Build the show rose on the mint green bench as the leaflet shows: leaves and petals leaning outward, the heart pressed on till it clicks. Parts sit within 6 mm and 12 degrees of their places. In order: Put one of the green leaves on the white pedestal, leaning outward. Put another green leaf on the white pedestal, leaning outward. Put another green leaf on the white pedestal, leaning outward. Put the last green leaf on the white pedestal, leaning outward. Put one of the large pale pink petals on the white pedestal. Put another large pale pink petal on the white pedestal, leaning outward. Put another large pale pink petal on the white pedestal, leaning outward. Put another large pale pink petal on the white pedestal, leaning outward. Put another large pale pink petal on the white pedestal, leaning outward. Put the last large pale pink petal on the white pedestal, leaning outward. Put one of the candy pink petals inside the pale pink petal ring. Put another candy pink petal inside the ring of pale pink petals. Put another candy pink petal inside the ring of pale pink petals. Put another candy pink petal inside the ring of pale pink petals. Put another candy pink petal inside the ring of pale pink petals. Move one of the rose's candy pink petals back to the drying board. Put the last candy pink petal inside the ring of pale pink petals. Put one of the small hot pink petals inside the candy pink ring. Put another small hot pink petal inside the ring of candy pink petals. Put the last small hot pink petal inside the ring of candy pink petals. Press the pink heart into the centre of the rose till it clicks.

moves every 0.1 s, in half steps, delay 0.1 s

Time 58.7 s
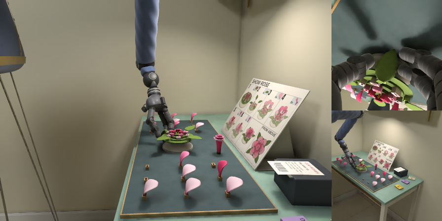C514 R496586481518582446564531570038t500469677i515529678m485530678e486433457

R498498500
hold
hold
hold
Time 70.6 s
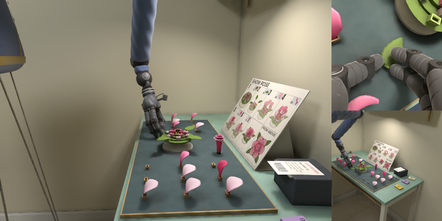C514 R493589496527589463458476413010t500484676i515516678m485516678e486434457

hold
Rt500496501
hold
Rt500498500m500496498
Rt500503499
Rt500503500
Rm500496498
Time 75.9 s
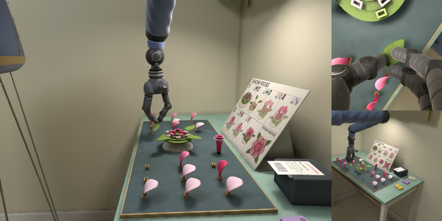C514 R491570490502600508407505464004t500488676i515516678m485512676e504433391

R495498493528522494500
R493504494531518490500
R493506496533514489500
R493506496535510487500
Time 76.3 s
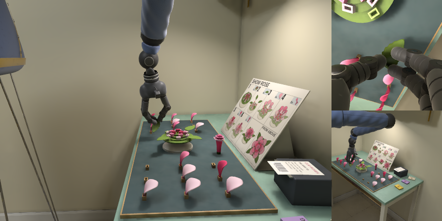C514 R490570489510596527403516481004t500488676i515516678m485512676e503439373

R495506497536506485500
R495506497538504486500e463562384
R496506499538502486500
R496506499538500484500
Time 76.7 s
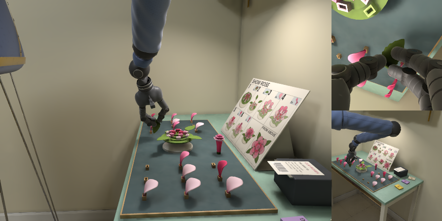C514 R490571489521585549404528492004t500488676i515516678m485513676e498450352

R496510499538498484500
R498508500538498484500
R498510500538500484500
R498512500539500482500e447580442
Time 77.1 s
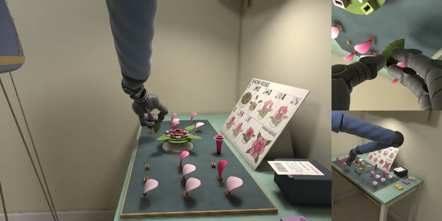C514 R490573489529567568408539501004t500488676i515516678m485513676e488465334

R496514501539498482500e450580459
R498516502539500482500e453582472
R498520502536500485500
R498524502530500486500
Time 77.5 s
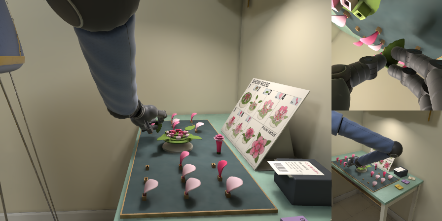C514 R491575490535544583413547512004t500488676i515516678m485513676e479480325

R498518502519500490500
R496512501
R497504503
hold
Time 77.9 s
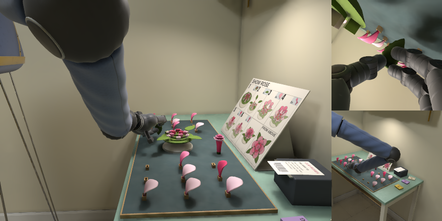C514 R491579489537533587415550517004t500488676i515516678m485513676e474490325

R498500502
hold
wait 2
R496498499
R495500497
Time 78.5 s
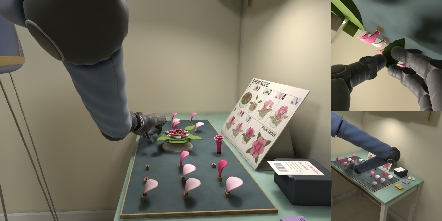C514 R491579489537533587415550517004t500488676i515516678m485513676e474491325

R493504492
R492506488
R490508488
R490506488
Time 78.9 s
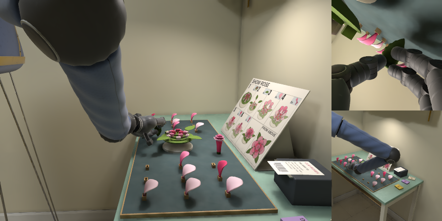C514 R490580488537533587415550517004t500488676i515516678m485513676e473491324

R492506488
R492508488
R493508486
R492508488
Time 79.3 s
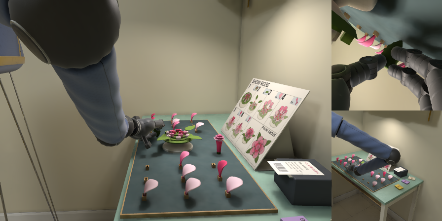C514 R488582485537533587415550517004t500488676i515516678m485512676e471492322

R494508491
R495504495
R496502499
hold
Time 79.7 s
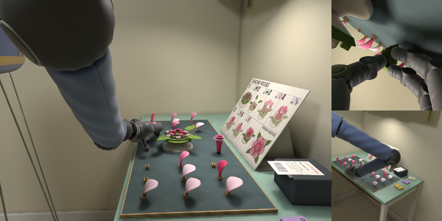C514 R488584482537533587415550517004t500488676i515516678m485512676e470492320

R498498502
hold
Rt500502499m500498499
Rt500501500m500499500
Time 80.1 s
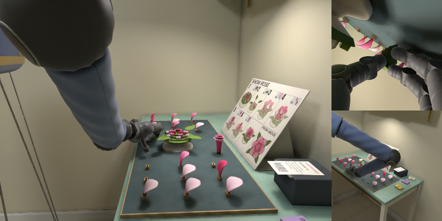C514 R487584482537533587415550517004t500488676i515516678m485512676e470492320

Rt500499500i500501500m500501500
Rt500498500i500503500m500502500
Rt500496500i500504500m500504500
Ri500503500
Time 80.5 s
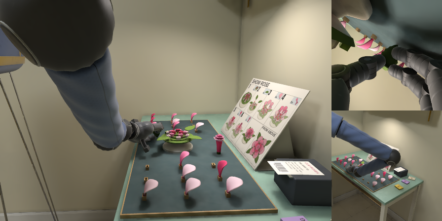C514 R488584482537533587415550517007t500486676i515517678m485514676e470492320

Rt500495500i500501500
Rt500496500m500502501
Rt500496500
Rm500502501
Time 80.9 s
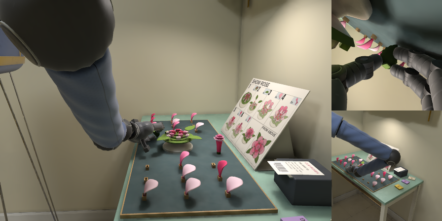C514 R488584482537533587415550517015t500481676i515519678m485517677e470492320

Rm500502501
hold
hold
hold
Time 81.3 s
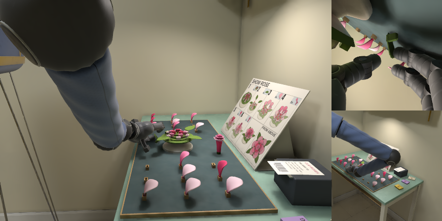C514 R488584482537533587415550517018t500479676i515519678m485519678e470492320

R496496499
R495496495
R492496488e498492491
R489494483e497490487
R490492479e494490482
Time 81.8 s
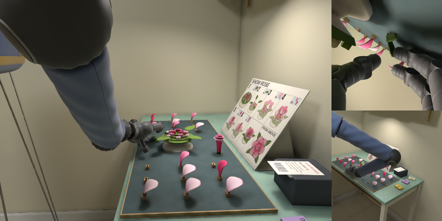C514 R487584480537533587415550517018t500479676i515519678m485519678e470492319

R488492479
R490490479
R489490483
R492490488
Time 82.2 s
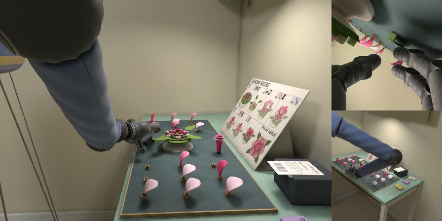C514 R485582476537533587415550517018t500479676i515519678m485519678e468490315

R495494493
hold
hold
hold
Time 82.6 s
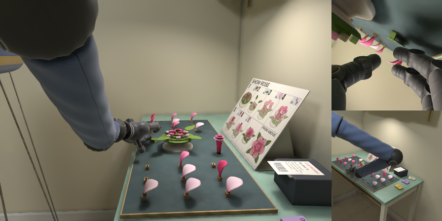C514 R484581474537533587415550517018t500479676i515519678m485519678e467489313

hold
R493494492
R491488486496498499500
R491474484482488498500e497456465
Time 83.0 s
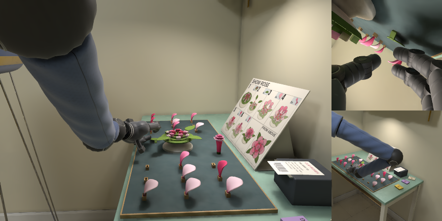C514 R484581473537533587415550517018t500479676i515519678m485519678e467489313

R493462486468478497500e506428460
R498458491459474500500e513420468
R498460498455474501500e518430483
R500462502453476500500e530438504
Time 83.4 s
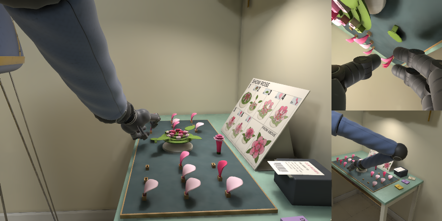C514 R482574471525552582415553493018t500479676i515519678m485519678e468477306

R502460502453478502500
R501464504458480503500
R503474505469486504500
R502484502479492502500
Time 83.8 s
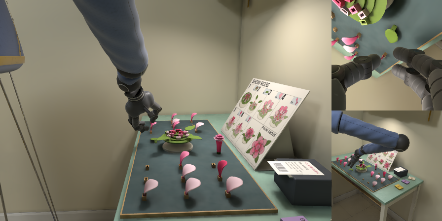C514 R482568470514574566418546466018t500479676i515519678m485519678e476464311

hold
R498494502494500501500
hold
hold
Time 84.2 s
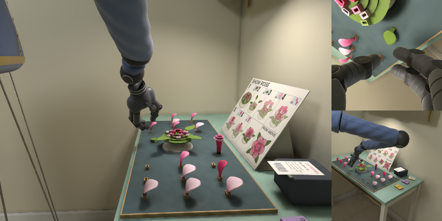C514 R482567470512578561419543461018t500479676i515519678m485519678e481459316

R497492503492496500500t500492500i500508500m500508500
R497484505481496502500t500490500i500510500m500510500
R499478512470500506500
R502474519460506508500
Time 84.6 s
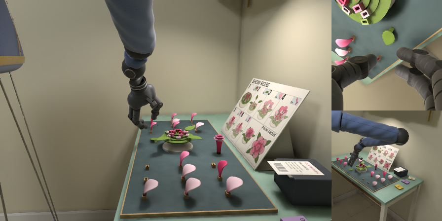C514 R482566471510584554419538456032t500472676i515526678m485526678e484456321

R507474526456518507500e569448648
R511482533457534509500e562456660
R512490539461546512500e552460669
R515494544464556517500
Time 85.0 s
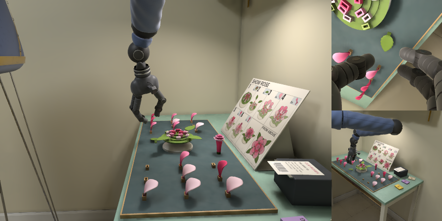C514 R484562475510596527409520463037t500469676i515529678m485529678e497446348

R516502548465562521500
R512532539472552518500
R507564526481534510500
R502572511491518504500
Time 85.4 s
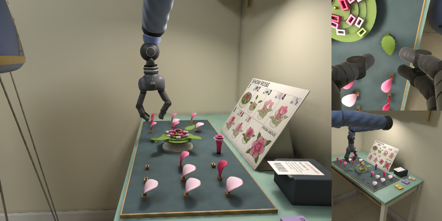C514 R488567483502600504400502498038t500469676i515529678m485529678e503444379

R499558504
R498536502500502500500e497524505
R498518502e499508504
R497504503e500502500
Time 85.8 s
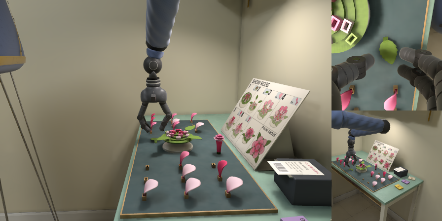C514 R488579484500600501400500503038t500469676i515529678m485529678e502453385

R497500503
hold
hold
R498504500
R498512500
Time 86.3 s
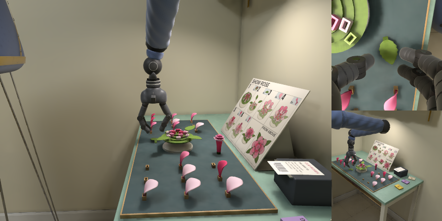C514 R488579484500600501400500503038t500469676i515529678m485529678e502453385

R497522497
R497528497500498498500
R498526500
R498518502
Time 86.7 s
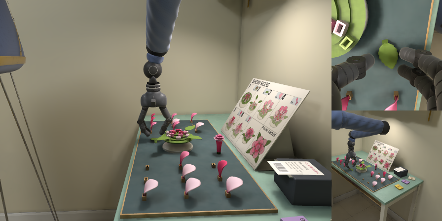C514 R488584483501600501400500503038t500469676i515529678m485529678e501456385

R496512501
R496510501
R496506501
R498502502
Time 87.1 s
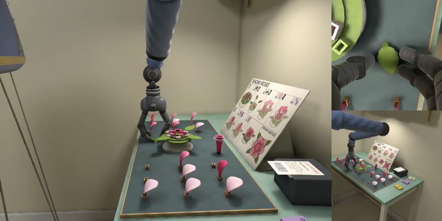C514 R488588484501600501400501502038t500469676i515529678m485529678e501458386

R498500502
hold
R498498500
hold
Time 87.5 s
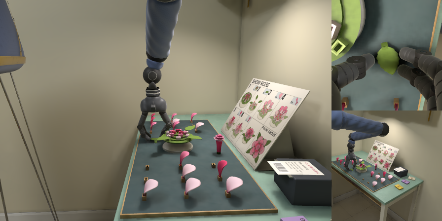C514 R488588484501600501400501502038t500469676i515529678m485529678e501459386

hold
hold
R498498502
R498500502
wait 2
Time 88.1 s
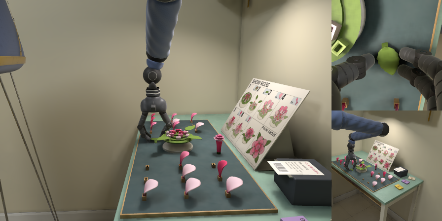C514 R488589484501600501400501502038t500469676i515529678m485529678e501459386

hold
R498498502
R498500502
hold
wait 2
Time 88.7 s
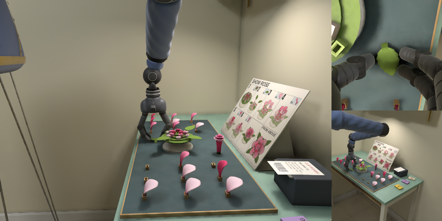C514 R488589484501600501400501502038t500469676i515529678m485529678e501459386

hold
R498500500
hold
R498498502
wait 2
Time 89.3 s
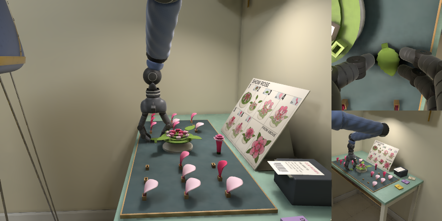C514 R488589484501600501400501502038t500469676i515529678m485529678e501459386

hold
hold
hold
R498500502
hold
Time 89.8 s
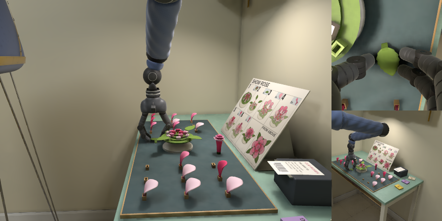C514 R488589484501600501400501502038t500469676i515529678m485529678e501459386

hold
hold
hold
hold
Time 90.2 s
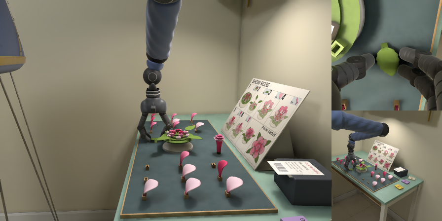C514 R488590484501600501400501502037t500469676i515529678m485529678e501460386

R500498500
R502498500502500500500
R500498500i500501501
hold
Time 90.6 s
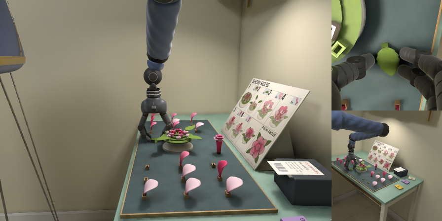C514 R488589483501600502400500503038t500469676i515530678m485529678e501460385

hold
R498498502
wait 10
Ri500501500
hold
hold
Rt500502500
Ri500498500
hold
Rt500502500
Rt500502500
hold
Rt500502500
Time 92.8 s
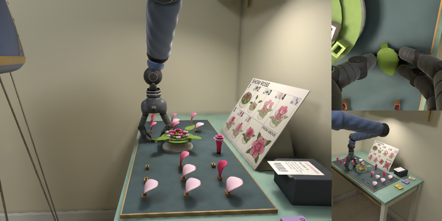C514 R488589483500600502400500502034t500472676i515528678m485529678e501460385

Rt500502500
Rt500502500
Rt500502500
Rt500502500
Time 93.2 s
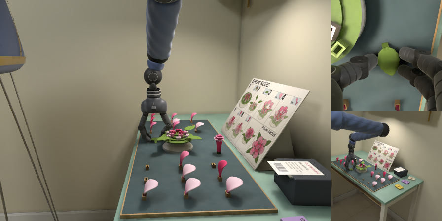C514 R488589483500600502400500502032t500474676i515528678m485529678e501460385

Rt500502500
Rt500502500
Rt500502501
Rt500502500
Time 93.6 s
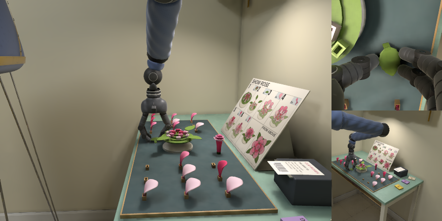C514 R488589483500600502400500502030t500477676i515528678m485529678e501460385

Rt500502500i500497500
Rt500502500
hold
hold
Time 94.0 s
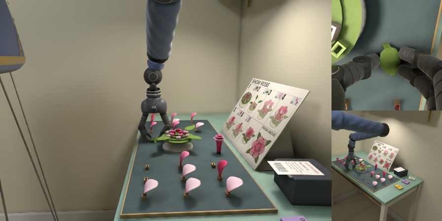C514 R488589483500600502400500502029t500478677i515528678m485529678e501460385

R498498500t500502500i500498500
hold
R498498502
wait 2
Rt500503500i500496499
hold
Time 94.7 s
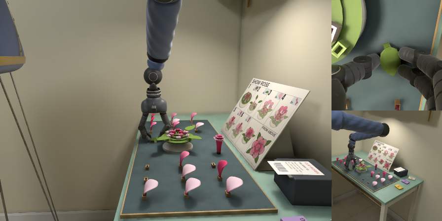C514 R488589483501600502400501502028t500478677i515528679m485529678e501459385

hold
hold
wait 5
Rt500505498
hold
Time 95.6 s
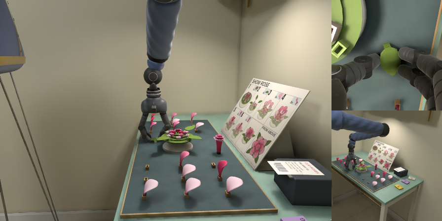C514 R488589483501600502400501502027t500479678i515528679m485529678e501459385

hold
hold
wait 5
Rt500502500i500498500
Rt500499500i500499500
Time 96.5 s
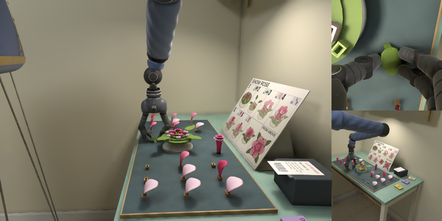C514 R488589483501600502400501502026t500480677i515528679m485529678e501459385

Rt500498500i500502500m500502500
Rt500497500i500503500m500503500
Rt500497500i500505500m500505500
Rt500490500i500507500m500506500
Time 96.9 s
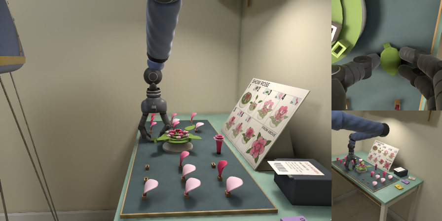C514 R488589483501600502400501502030t500478677i515529679m485530678e501459385

Rm500503500
Rt500493499i500506499m500499500
Rm500496500
Ri500502499m500496500
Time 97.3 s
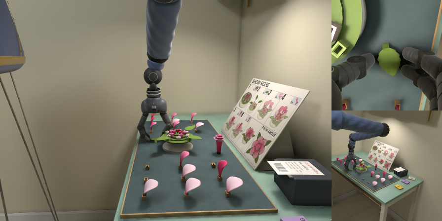C514 R488589483501600502400500502044t500469677i515535678m485535678e501459385

Ri500497500
Ri500494500
hold
hold
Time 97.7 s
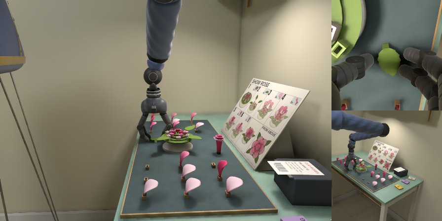C514 R488589483501600502400501502043t500468676i515534678m485531678e501460385

hold
hold
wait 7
R500498502500498500500
hold
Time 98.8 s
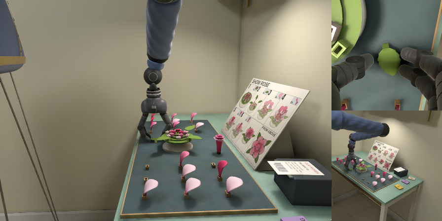C514 R488589483501600502400501502041t500468676i515531678m485531678e501460385

hold
hold
hold
hold
hold
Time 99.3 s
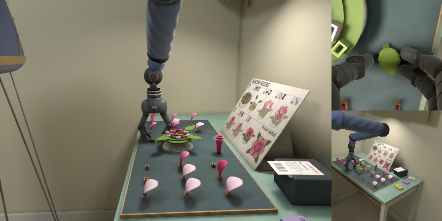C514 R489589484500600502400500502041t500468676i515531678m485531678e501459385

hold
hold
Rt500502500i500498500
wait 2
Rt500502500i500498500
Rt500502500
hold
Rt500502500i500498500
Rt500502500
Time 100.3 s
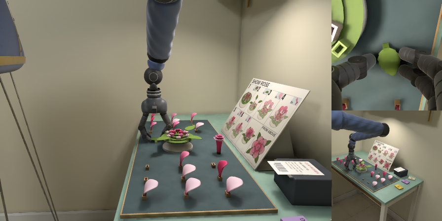C514 R489589484500600502400500502036t500471676i515528677m485531678e501459385

hold
Rt500502500i500498500
Rt500502500
Rt500502500
